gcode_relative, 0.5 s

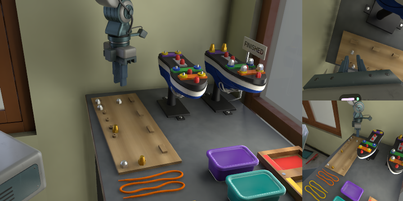R 609 41 848, 1 0 -100, -25 -97 0, 23. Base. Camera -107 -527 1229, 76 47 -44, 54 -84 3

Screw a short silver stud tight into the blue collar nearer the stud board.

G91 G1 X-3.2 Y3.6 Z-25.9 A0.0 B0.2 C0.4 S23.5
